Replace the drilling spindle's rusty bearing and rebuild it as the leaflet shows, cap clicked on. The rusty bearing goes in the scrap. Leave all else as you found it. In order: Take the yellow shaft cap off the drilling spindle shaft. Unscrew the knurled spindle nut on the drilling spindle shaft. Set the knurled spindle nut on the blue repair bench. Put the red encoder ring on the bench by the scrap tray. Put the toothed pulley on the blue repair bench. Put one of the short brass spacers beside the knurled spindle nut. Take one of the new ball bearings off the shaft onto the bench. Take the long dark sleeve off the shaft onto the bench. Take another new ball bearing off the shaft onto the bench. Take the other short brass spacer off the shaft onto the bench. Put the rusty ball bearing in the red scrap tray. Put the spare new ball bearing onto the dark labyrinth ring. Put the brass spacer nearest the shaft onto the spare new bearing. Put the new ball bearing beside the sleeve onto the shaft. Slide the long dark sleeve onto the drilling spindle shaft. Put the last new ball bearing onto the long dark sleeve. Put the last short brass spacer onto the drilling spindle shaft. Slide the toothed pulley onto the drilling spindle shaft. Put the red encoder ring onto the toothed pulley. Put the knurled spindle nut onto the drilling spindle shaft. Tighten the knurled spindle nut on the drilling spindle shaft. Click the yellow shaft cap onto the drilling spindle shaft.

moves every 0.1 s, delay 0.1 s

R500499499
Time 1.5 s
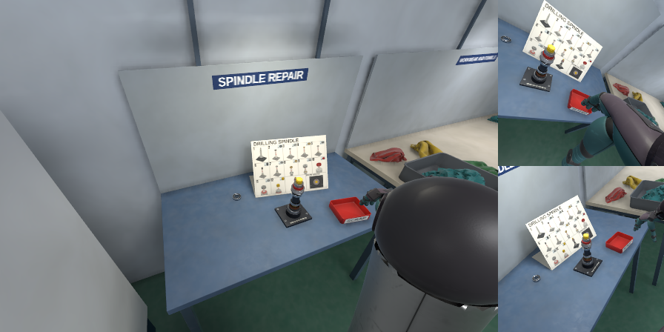C536 R598625359500600500508500600096t515488623i521606624m504606625r487607622l472604602e541535277

hold
Ri501500500r500489501l500498501
Ri502500500m501500500r500458494l502476507
Rm502500500r502436467l506446496
Rm502500500r503448447l507438468
Ri501500500r502476454l504461454
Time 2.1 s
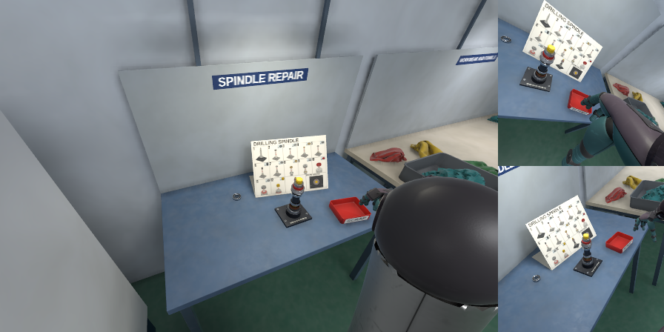C536 R598625359500600500508500600096t515488623i523605624m505606625r488565615l474579609e541535277

Rr501496475l502487462
Rr500500493l500501484
Rl501500495
Rr500500498 B503498500
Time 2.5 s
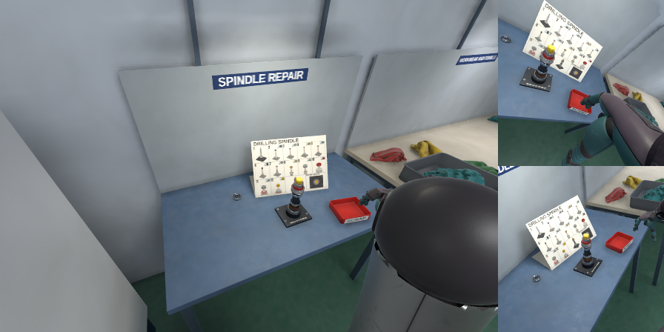C536 R598625359500600500508500600096t515488623i524605624m506606625r490540568l478539562e541535277

Rl501500498 B512493500
B523486500
Rl500500499 B534480500
B542474500
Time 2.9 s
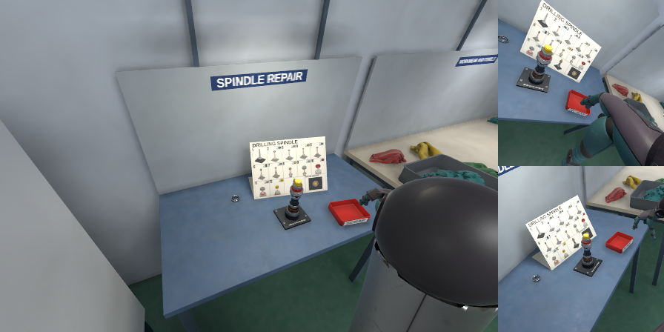C535 R598624359500600500508500600096t515488623i524605624m506606625r490540566l479539560e542535278

B548471500
B552469500
B553469500
B550470500
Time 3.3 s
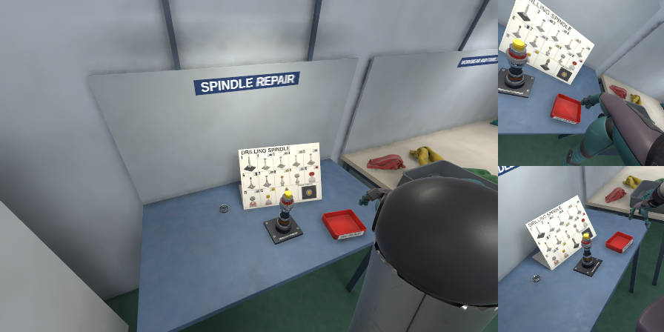C535 R598625359500600500508500600096t515488623i524605624m506606625r490540566l479539560e541535277

B545473500
B538477500
B529482500
B518489500
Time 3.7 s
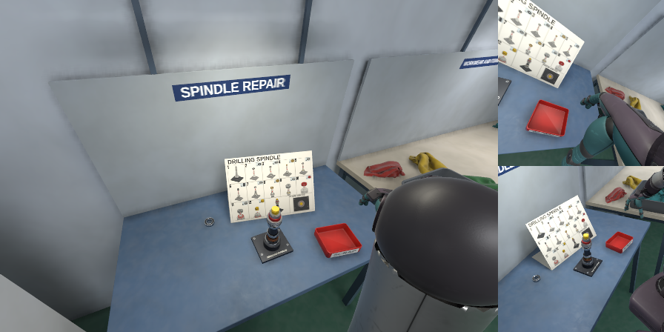C536 R598625358500600500508500600096t515488623i524605624m506606625r490540566l479539560e541535276

B507496500
hold
hold
hold
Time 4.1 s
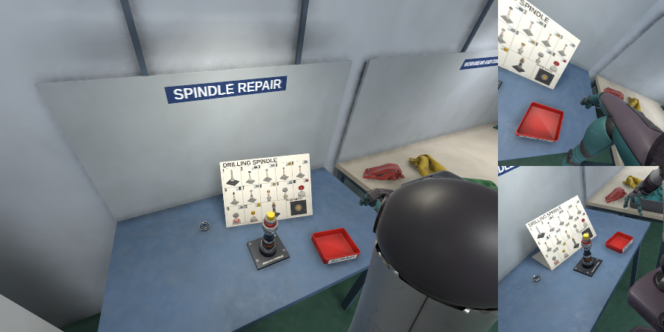C536 R598625358500600500508500600096t515488623i524605624m506606625r490540566l479539560e541535276

R501501501
hold
hold
hold
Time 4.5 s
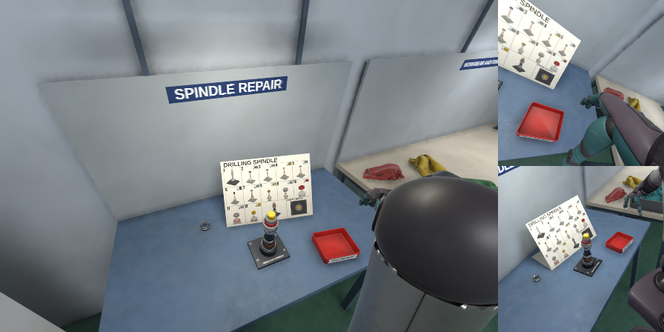C536 R598625359500600500508500600096t515488623i524605624m506606625r490540566l479539560e541535277

hold
R500498500501500500500
R500497501502501500500
R500495503504501501500
R500493505506502501500
R501490507508503501500e497499497
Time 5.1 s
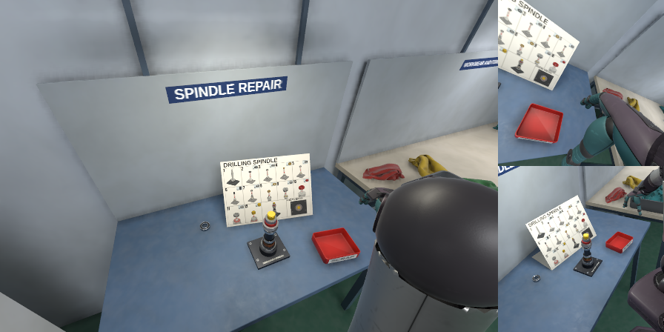C536 R598624359500600501509499600096t515488623i524605624m506606625r490540566l479539560e541535277

R501487508510503501500e496499496
R502485509512504501500e496499495
R504483509513505501500e497499493
R506480508514507501500e497498492
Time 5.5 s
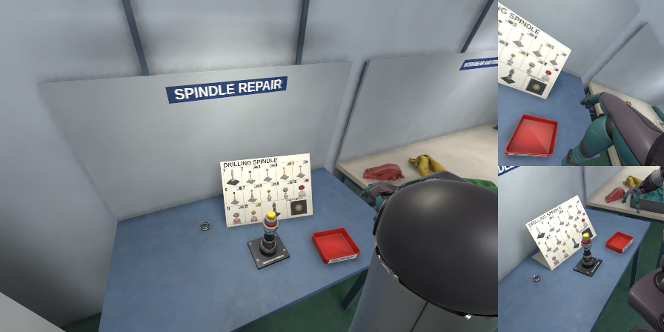C536 R598620363499599513513487598096t515488623i524605624m506606625r490540566l479539560e540535275

R508478508515508501500e497498491
R511476507516510502500e498498491
R514475505517511502500e498498490
R517474503517513502500e498498489
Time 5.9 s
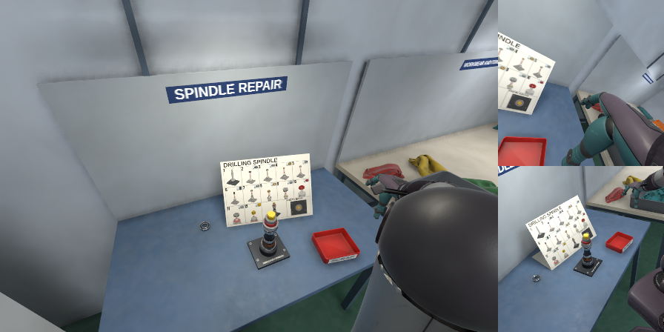C536 R601612367499595531522470593096t515488623i524605624m506606625r490540566l479539560e539534272

R520473499517515502500e498498488
R522475495517516503500e498498487
R525476491516518503500e499498487
R528479486515519504500e499498487
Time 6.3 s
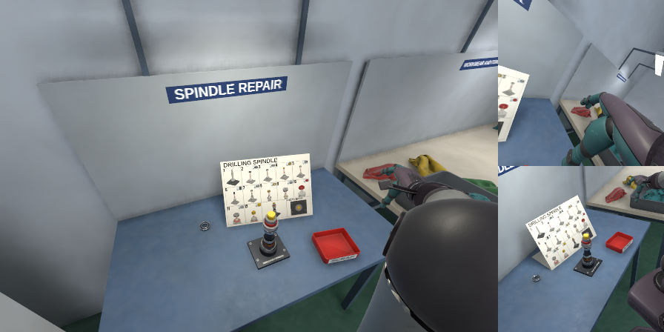C536 R608603369504586550539452579096t515488623i524605624m506606625r490540566l479539560e539533268

R530483482514520506500
R530487477513521507500
R529493474511522509500
R526499473509522511500
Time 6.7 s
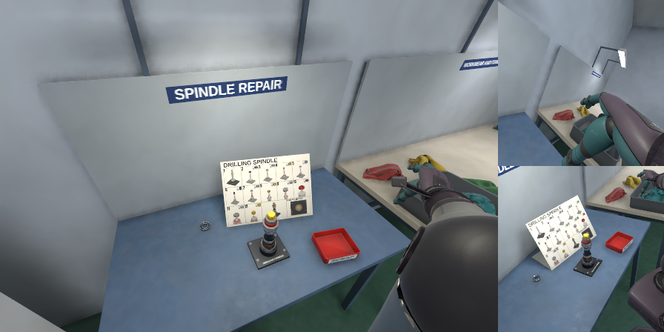C536 R619596364513577563559443557096t515488623i524605624m506606625r490540566l479539560e539533264

R520506476507522515500
R506515486503519519500
R481524506496514524500
R452527529489505525500
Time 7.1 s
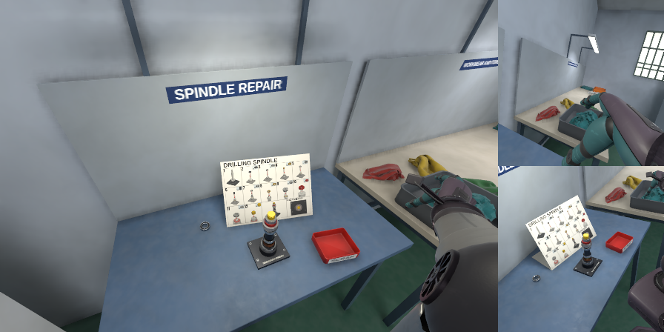C535 R626597356517574566581451534096t515488623i524605624m506606625r490540566l479539560e539532259

R427524546484498522500
R414521549481494517500e493501515
R409517544479494512500e493502517
R409515534479495508500e493502517
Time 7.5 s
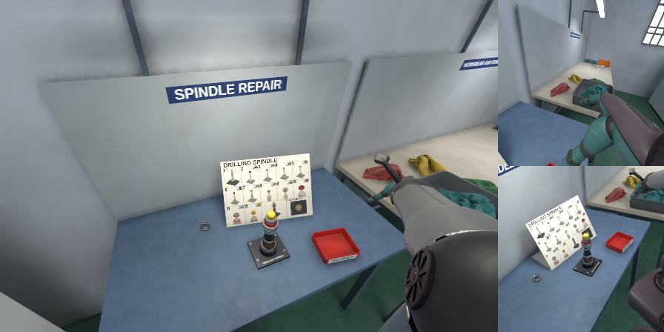C536 R603607368496585552591481538096t515488623i524605624m506606625r490540566l479539560e537533262

R411512525480497506500e493502517
R415510516481499503500e492503517
R420507509483500501500e493503516
R426504502485501499500e493503515
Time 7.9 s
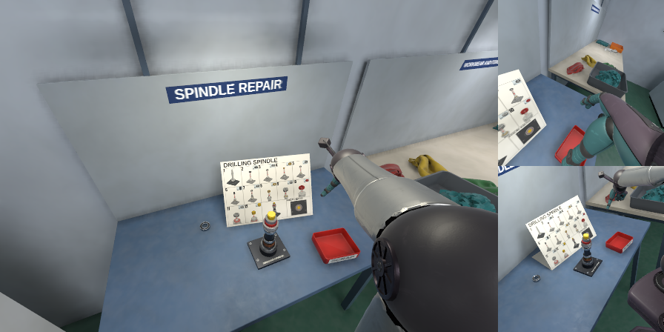C536 R571612378487595529590499544096t515488623i524605624m506606625r490540566l479539560e535533268

R432501497487502498500e493503514
R438499493488502497500e493503514
R444498491490503496500e494503513
R450497489492503496500e494503512
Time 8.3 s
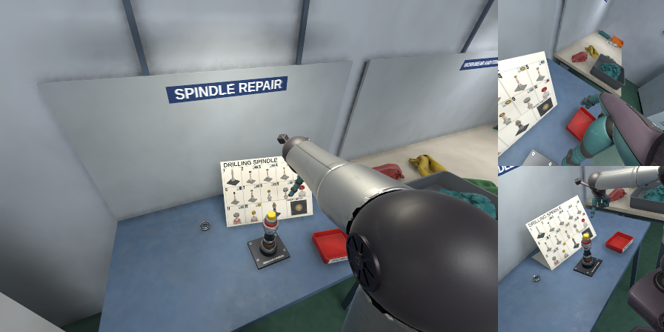C536 R545613378490599512591504541096t515488623i524605624m506606625r490540566l479539560e533534273

R457496488494503496500e495503510
R463494487495502496500e495503509
R469494488496502496500e496503508
R474494489496502497500e497502507
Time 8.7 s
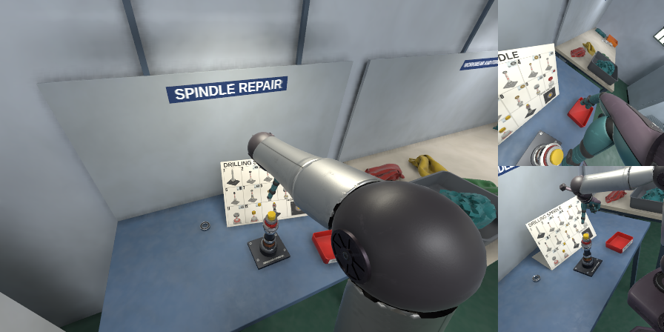C536 R529612374496600504593502538096t515488623i524605624m506606625r490540566l479539560e531535276

R480496491497502498500e497502506
R486496493498502498500e498501505
R491497494
R496498496
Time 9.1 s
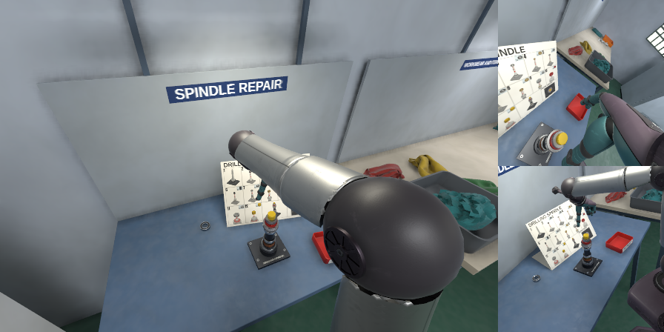C536 R521611370499600501594500535096t515488623i524605624m506606625r490540566l479539560e530536279

hold
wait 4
R502499498
hold
hold
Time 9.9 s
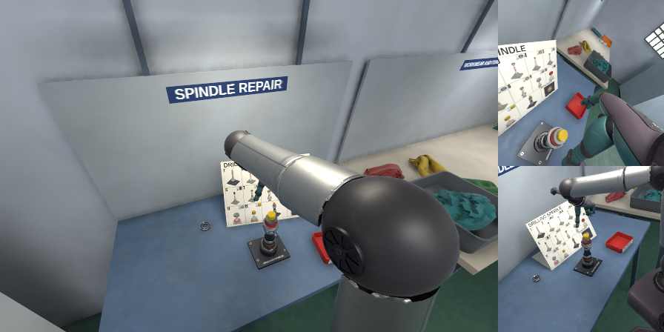C536 R519610370500600500594500535096t515488623i524605624m506606625r490540566l479539560e529536279

hold
Rt500501500i500499500m500499500
R501502498t500512501i500485501m500488500
R501506498i500485501
R501508498t500514501i500487500m500488500
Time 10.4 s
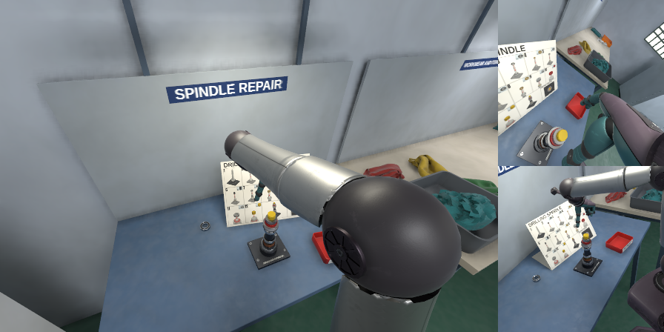C536 R519610369500600500594500535096t515488623i524604625m506606625r490540566l479539560e530536279

R501509499t500511500i500489500m500488500
R501509499t500512500i500488500m500488500
R501509498t500513500i500488500m500488500
R501509498t500511500i500495500m500489500
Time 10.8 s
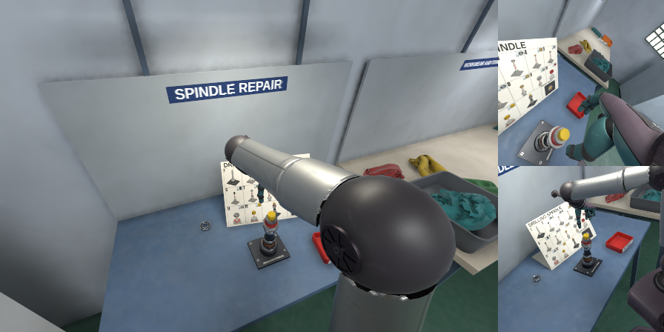C536 R519614369500600500594500535063t515507624i524583625m506587625r490540566l479539560e529536280

R501509498t500503500i500496500m500495500
R501509499t500502500m500496500
R501509499t500501500
R502509499t501512498i500494499m500493498r500501498l500501498
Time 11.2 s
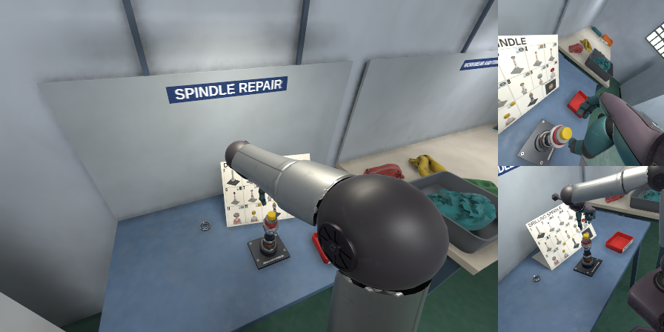C536 R519618369500600500594500535046t515515624i524576625m506577625r490540566l479539560e529537280

R502509498t500504500i500498500m500497500r500501500l501500500
R501509498t500499500i500501500m500501500
R501509498t499495501r500500501l500500501
R501509499
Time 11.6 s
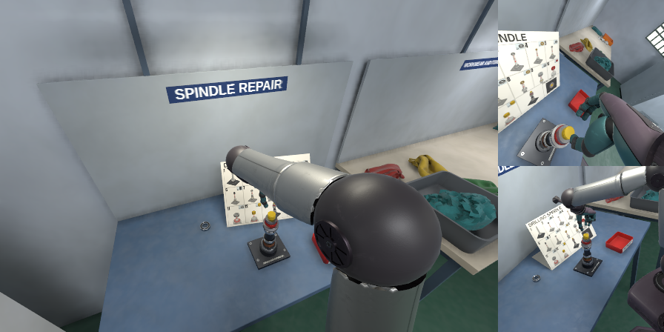C536 R520621369500600500594500535037t515521624i524573625m506574625r490540566l479539559e528537281

R501508499t500499500
R501505499
hold
hold
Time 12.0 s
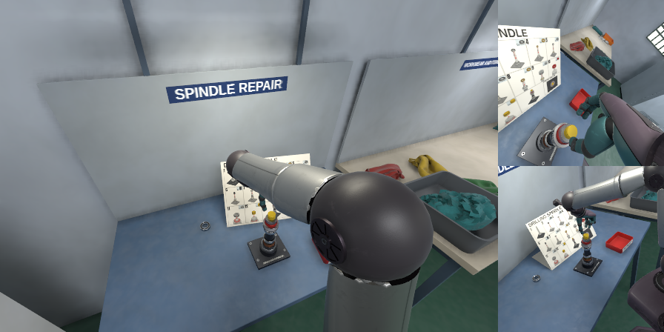C536 R520624369500600500594500535043t515518624i524576625m506576625r490540566l478539560e528537282

hold
R501510496
R501520494
R501525494
R501522497
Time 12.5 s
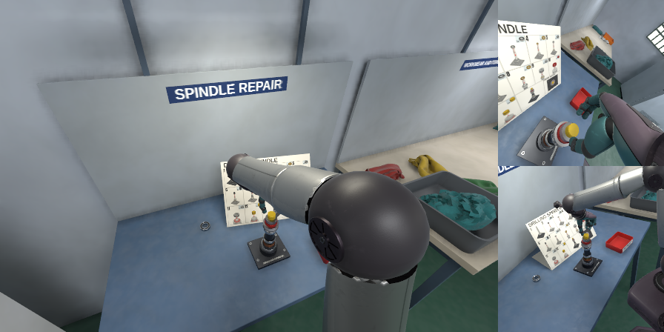C536 R520628368500600500594500535043t515518624i524576625m506576625r490540566l478539560e527538283

R501514498
R501507498
hold
hold
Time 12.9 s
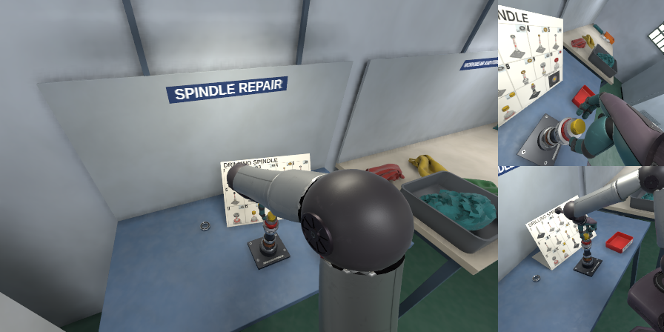C536 R520634368500600500594500535043t515518624i524576625m506576625r490540566l478539560e526539285

hold
R501499500500499501500t500505500i500495500m500495500
R502498500
Rt500505500
Rt500504500i500495500m500495500
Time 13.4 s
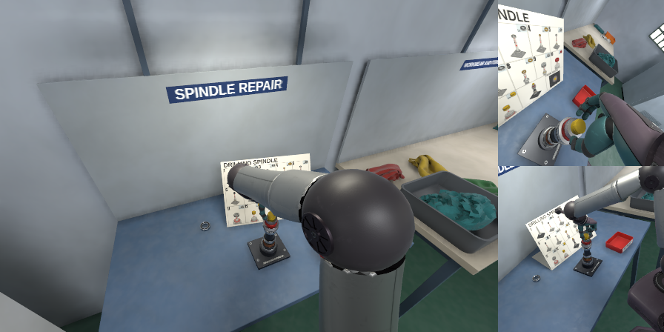C536 R520634368500600500593500536036t515521624i524572625m506573625r490540566l478539560e526539285

Rt500504500i500495500m500495500
Rt500504500i500495500m500495500
Rt500501500i500495500m500495500
Rt500499500i500495500m500495500
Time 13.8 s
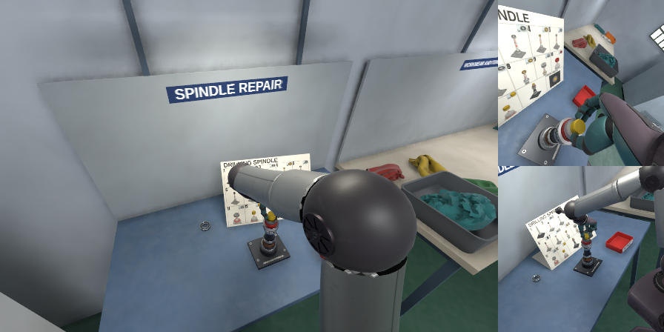C536 R520634368499600500593501536028t515524624i524567625m506568625r490540566l478539560e527538285

Ri500495500m500495500
Ri500497500m500495500
Rt501509499i499497499m500497499
Rt502524494i498491497m500492496r500500498l501500498
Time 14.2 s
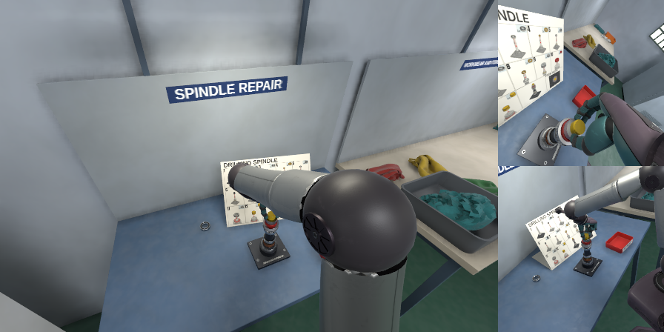C536 R520634368499600500593501536024t515523625i524562626m506562626r490540566l478539560e526538285

Rt504536486i497484493m499486492r500500497
Rt504537484i497482492m499483491l501500497
Rt503537484i497480492m499481491r500500497
Rt502529489i498483494m500485493r500500497l501500498
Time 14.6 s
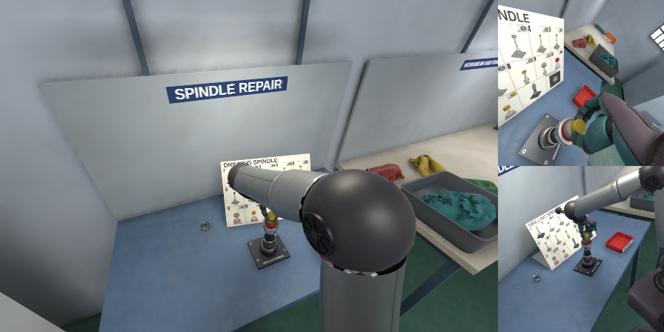C536 R520634368499600500593501536019t516528624i523562625m505562625r490540563l479539557e527538285

Rt501526491i499485495m501487495l500500498
Rr500500497l500500498
R501498499t501527490l500500498
R501496499t501529489i497485494m500485493r500501497l500501498
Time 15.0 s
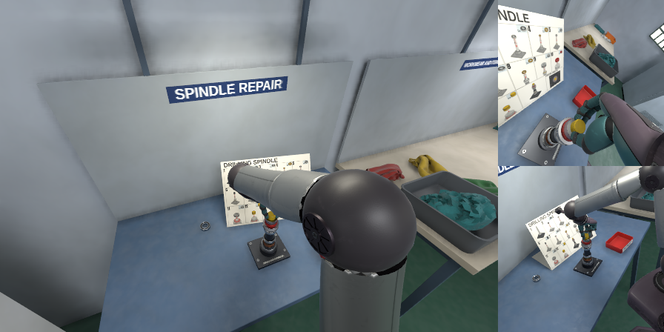C536 R520634368499600500593501536019t516527624i524561625m506562625r490540560l479540555e527538285

R501494499t501533487i497483494m499484492l500501498
R501493499t502536485i496481493m499482491r500501498l500501498
R501491499t502537484l500501498
R501494498t504531488i496484494m500484492r499501498
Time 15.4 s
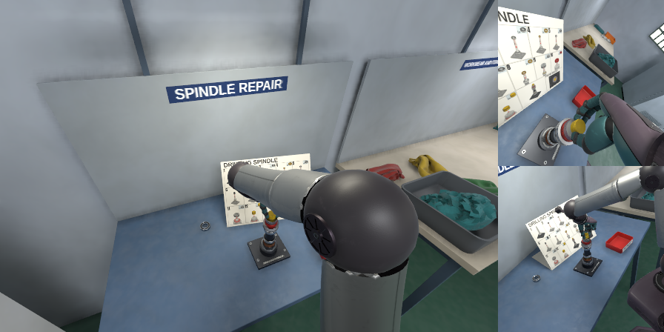C536 R520632368499600500593501536018t514528624i525561625m506562625r490541558l479541552e527538284

Rt505532487l500501499
Ri497483493m499483491r499501499
Rt506534486m499482491r500502500
hold
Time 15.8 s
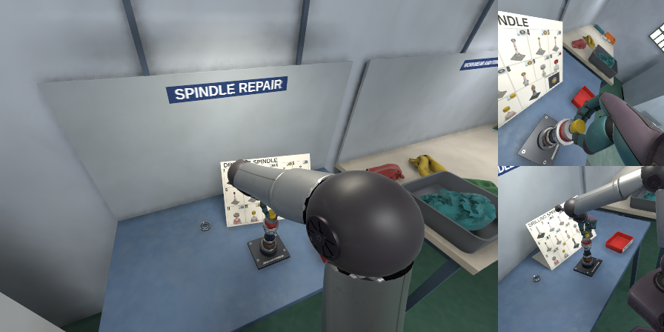C536 R520631368499600500593501536019t513528624i524561625m506562625r490542556l478542551e527538283

Rt506535485i497482493
R501498500t506534486
R500491501500499500500t506532487i498484493m499483492
R497485505t505531488i498485494m499484492
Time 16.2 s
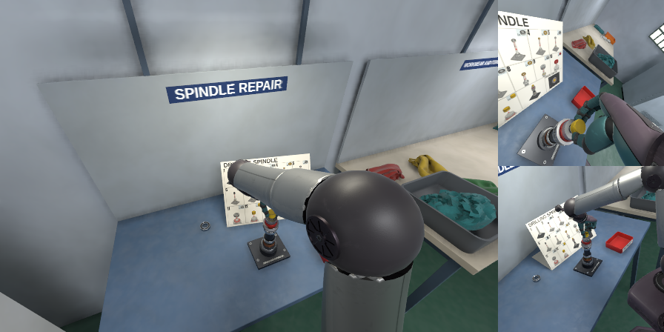C536 R520631368499600500593501536019t514527624i523561625m507562625r490543556l478542551e527538283

R490483516500499500500t505529489m498485493
R483489528500498500500i497487495
R478503537500497500500t505528490
R477517540500497500500t505527490m500486494
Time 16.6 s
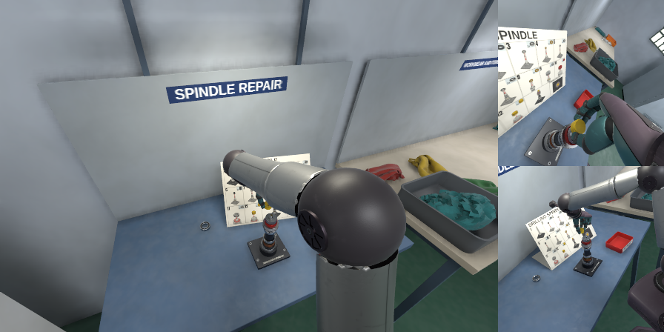C536 R516626373500600500593500537019t514527624i524561625m505562625r490543556l478542551e526539286

R480534534t504526491m501487494
R485547526501498500500
R491555515
R496559508
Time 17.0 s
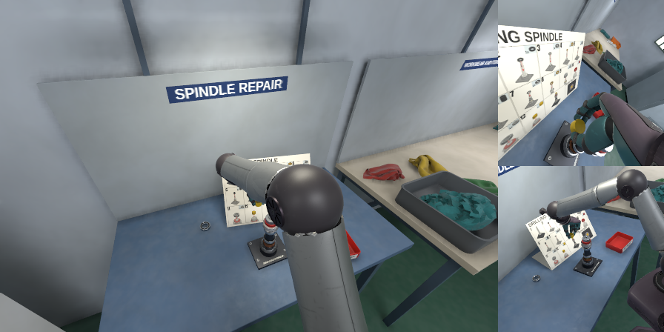C536 R508639387500600499592500540019t515527624i525561625m506562625r490543556l478542551e519547299

R498560504e488523526
R499561503
R499560502
R499559502
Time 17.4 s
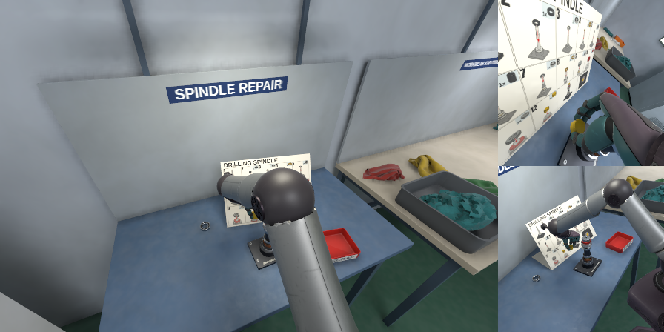C536 R507661389500600500591500541019t515527624i525561625m506562625r490543556l478542551e514556309

R499554501
R500548501
R500537500
R500526499
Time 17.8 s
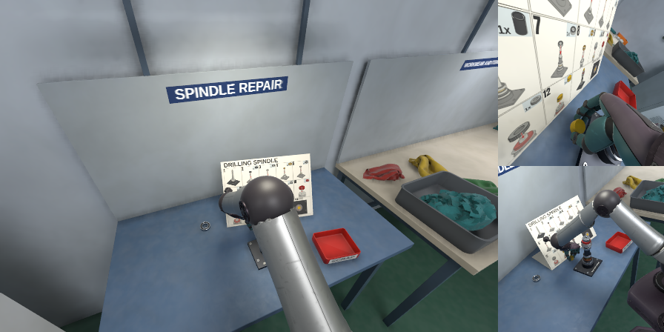C536 R507681390500600500591500541019t515527624i525561625m506562625r490543556l478542551e508566316

R501514499
hold
hold
hold
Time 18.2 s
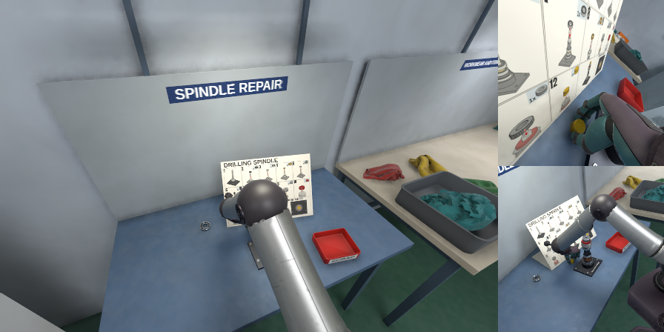C536 R507686390500600500591500541019t515527624i525561625m506562625r490543556l478542551e506570319

Rt502514497i498493498m500493498
R501499499500501500500t499500500i500499500m500499500
Rt500498500i500502500m500502500
Rt500497500i500504500m500504500
Rt500492499i500512499m500511499r500499502l500499501
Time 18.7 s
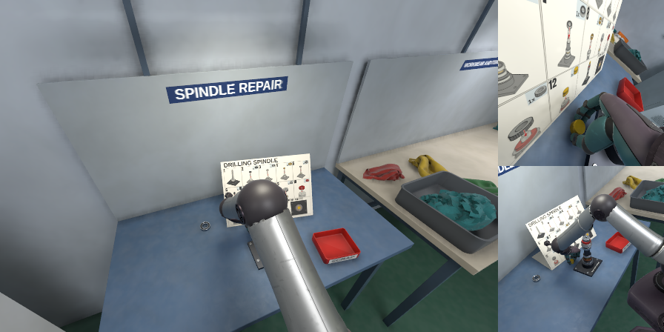C536 R507686390500600500592500540022t515525625i525562626m507563626r490543556l478542551e506570319

R501498499t501479499i500524500m500523499r500498506l501497503
R501489499t500482499i499520500m500520500r500499504l500499504
R503478499500501501500t500490500i499512500m500512500r500497504l500499503
R510466501500505501500t500499500r500498504l500501504e514483493
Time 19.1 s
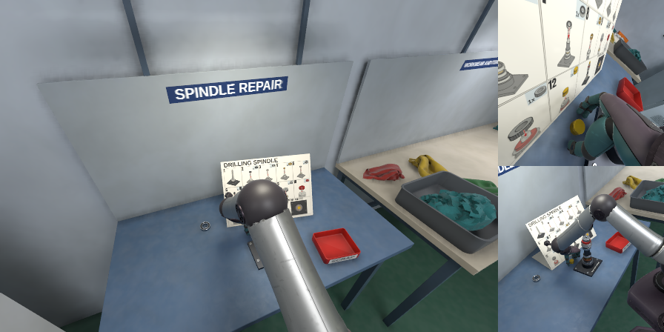C536 R507686390500600500592500540051t515512624i525579626m507579625r490542560l478540553e506570319

R519458502500509500500t500502500l501499504e519481492
R528453504500514500500t500502500r500501503l501499504
R534451504500517500500r500500502
R537450505500519500500
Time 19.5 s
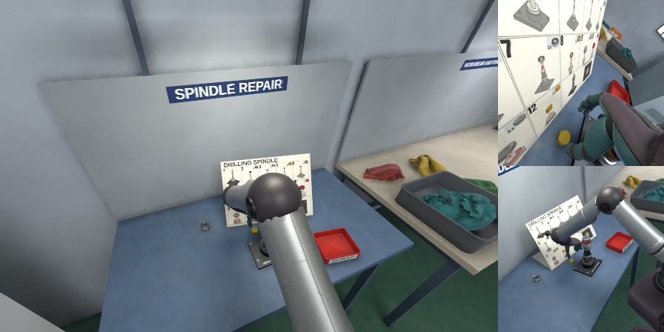C536 R512671391499600500595501531063t515508624i524585625m507585625r490540565l479539558e512563316

R538450504500520500500r500500501
R536451503500520500500
R533453500499521500500
R527457496499522500500
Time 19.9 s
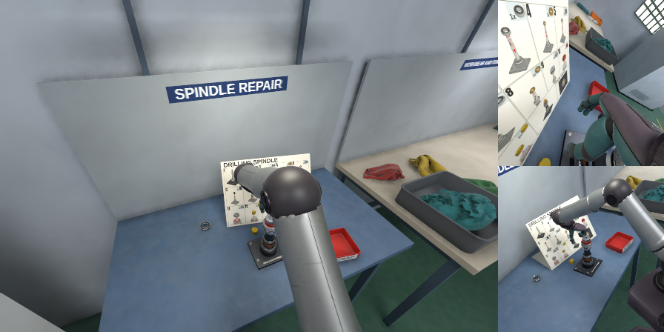C536 R525653393499600501600501507062t515508624i524585625m507586625r490540566l479539559e518558313

R520461492499522500500
R513466488500522500500
R506471484500522500500
R499476480500522500500
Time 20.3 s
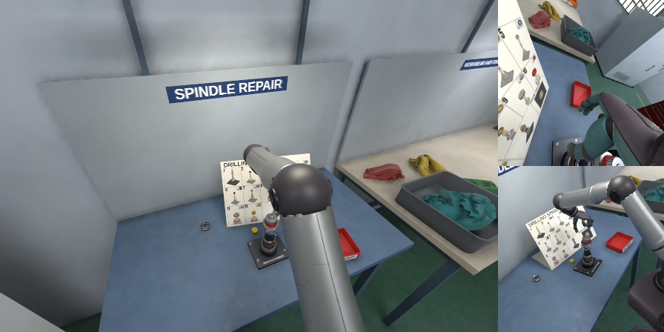C536 R533639391499600500598501479062t515508624i524585625m507586625r490540566l479539559e521556312

R493481476500522500500
R487486472499522500500
R482489470499522500500
R479492468500521500500e498494492
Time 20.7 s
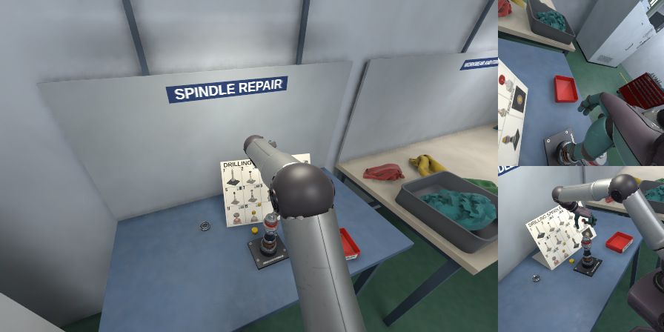C536 R531632384499600501590501456062t515508624i524585625m507586625r490540566l479539559e521554310

R478494468500520500500
R480498471500518500500
R483503476499515500500
R489510483499510500500
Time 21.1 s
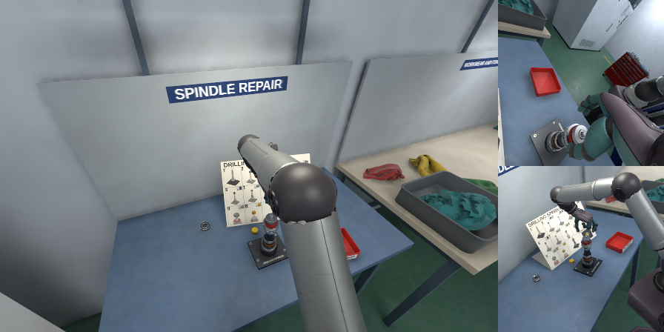C536 R524630373500600501576501435062t515508624i524585625m507586625r490540566l479539559e520551306

R495514490499506501500
R499511495
hold
hold
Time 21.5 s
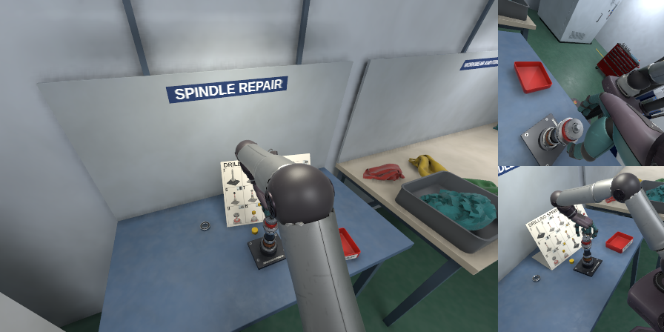C536 R520634368500600500567500426062t515508624i524585625m507586625r490540566l479539559e519552306

hold
R500504499500500499500t500506500i500495500m500495500
R500508498
R500510498i500495500m500495500
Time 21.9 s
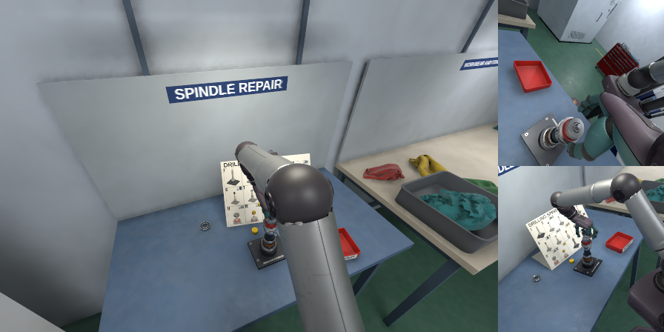C536 R520635368500600500567500426057t515511624i524583625m507583625r490540566l479539559e519552306

R500509499t500504500i500495500m500495500
Rt500504500i500495500m500495500
R501502499t500504500i500495500m500495500
Rt500504500i500495500m500495500
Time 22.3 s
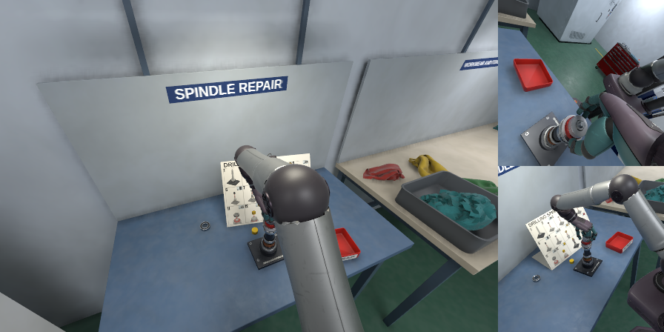C536 R519638368500600500567500426046t515516624i524577625m507577625r490540566l479539559e518553307

Rt500504500i500495500m500495500
Rt500504500i500495500m500495500
Rt500504500i500495500m500495500
Rt500499500i500498500m500501500
Rt501513498i499494499m499494498r500500499l500500499
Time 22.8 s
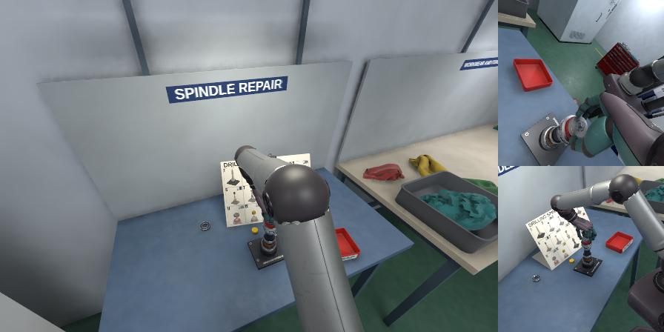C536 R520638367500600500567500426037t515519624i524571626m507572626r490540566l479539559e518553307

Rt502527492i498488496m499487495r500500497l500500498
Rt504537487i498482495m499481493l501500497
Ri498482495r500500497
Rt503536487i498481495m500480493r500500497l501501497
Rr500500497
